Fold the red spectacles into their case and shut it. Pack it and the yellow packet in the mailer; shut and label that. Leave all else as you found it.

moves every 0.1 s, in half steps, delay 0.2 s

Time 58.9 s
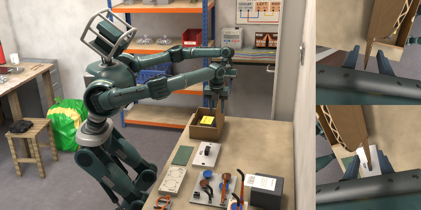C525 R557694632504599510594500466040e490640587 L578695696490596472406500533039e517652745

hold
R500500500500500500497 L500500500500500500497
hold
R500500500500500500497 L500500500500500500497
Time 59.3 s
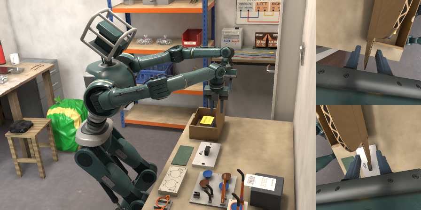C525 R557694632504599510594500466034e490640587 L578695696490596472406500533033e517652745

hold
R500500500500500500497 L500500500500500500497
hold
R500500500500500500497 L500500500500500500497
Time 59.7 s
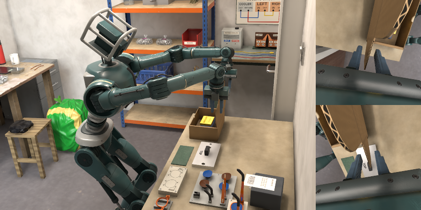C525 R557694632504599510594500466028e490640587 L578695696490596472406500533027e517652745

hold
R500500500500500500497 L500500500500500500497
hold
R500500500500500500497 L500500500500500500497
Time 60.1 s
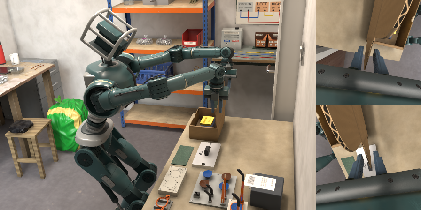C525 R557694632504599510594500467022e490640587 L578695696490596472406500533021e517652745

hold
R500500500500500500497 L500500500500500500497
hold
R500500500500500500497 L500500500500500500497
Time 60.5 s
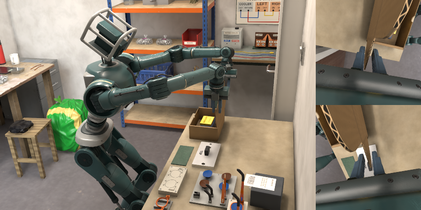C525 R557694632504599510594500466016e490640587 L578695696490596472406500533015e517652745

hold
R500500500500500500497 L500500500500500500497
hold
R500500500500500500497 L500500500500500500497
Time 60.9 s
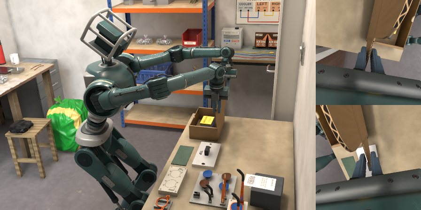C525 R557694632504599510594500466010e490640587 L578695696490596472406500533008e517652745

hold
R500500500500500500497
hold
hold
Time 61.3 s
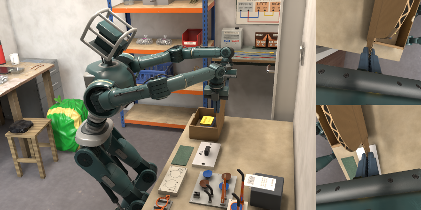C525 R557694632504599510594500467003e490640587 L578695696490596472406500533003e517652745

R498500500498502500500 L498500500500498500500
R492500501498516498500 L492500503498486496500
R486502505498530494507 L486500505496472494500
R484502507497534492500 L482500505494464494500
